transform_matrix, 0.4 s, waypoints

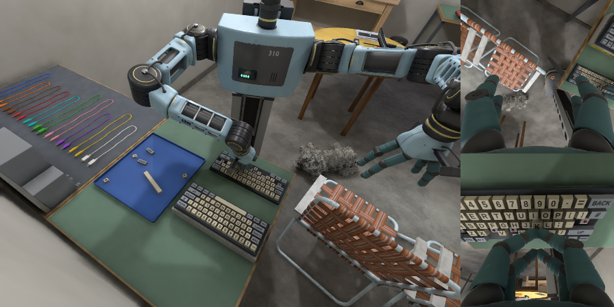R 344 -9 62, -33 13 -93, -38 -92 0, 0, tips 19 -6 130, 19 7 131, -19 5 130, -19 -5 130. L 497 340 298, 0 0 -100, 0 -100 0, 112, tips 19 66 131, 19 -66 131, -19 -66 131, -19 66 131. Base. Camera 834 -34 688, -64 -4 -77, -13 99 6
right matrix: 0.862 -0.385 -0.330 0.344 -0.360 -0.923 0.134 -0.009 -0.356 0.003 -0.935 0.062; gripper: 0.000; thumb: 0.019 -0.006 0.130; index: 0.019 0.007 0.131; middle: -0.019 0.005 0.130; ring: -0.019 -0.005 0.130
left matrix: 1.000 0.000 -0.002 0.497 0.000 -1.000 -0.001 0.340 -0.002 0.001 -1.000 0.298; gripper: 0.112; thumb: 0.019 0.066 0.131; index: 0.019 -0.066 0.131; middle: -0.019 -0.066 0.131; ring: -0.019 0.066 0.131
base: 0.000 0.000 0.000

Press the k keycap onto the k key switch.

right matrix: 0.920 -0.390 -0.033 0.334 -0.390 -0.920 -0.018 -0.004 -0.024 0.030 -0.999 0.055; thumb: 0.019 0.008 0.122; index: 0.019 -0.016 0.117; middle: -0.019 -0.017 0.117; ring: -0.019 0.016 0.117
left matrix: 1.000 0.000 -0.003 0.497 0.000 -1.000 0.000 0.341 -0.003 0.000 -1.000 0.298
